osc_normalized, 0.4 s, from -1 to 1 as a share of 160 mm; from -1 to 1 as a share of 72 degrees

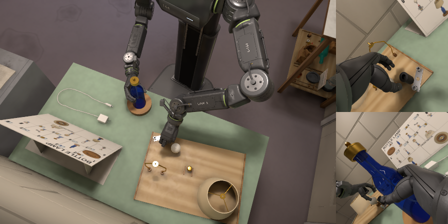R 434 -3 133, 24 97 -3, 97 -24 1, 48, tips 14 8 106, 18 68 105, 3 68 105, -11 70 102, -23 74 92. L 523 210 101, 0 1 -100, -99 -14 0, 46, tips 13 -10 104, 20 -69 105, 5 -69 105, -8 -34 55, -18 -33 50. Base. Camera 789 371 1126, -33 -20 -92, -56 83 2

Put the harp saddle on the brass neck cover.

[0.000, 0.000, 0.000, 0.000, 0.000, 0.000, 0.19, -0.007, 0.003, 0.001, 0.000, 0.000, 0.000, 0.000, 0.000, 0.000, 0.000, 0.000, 0.000, 0.000, 0.000, 0.000, 0.012, -0.039, -0.246, 0.000, 0.000, 0.014, -0.15, 0.000, 0.000, 0.000, 0.000, 0.000, 0.000, 0.000, 0.000, 0.000, 0.000, 0.000, 0.000, 0.000, 0.000, 0.000, 0.000, 0.000, 0.000]
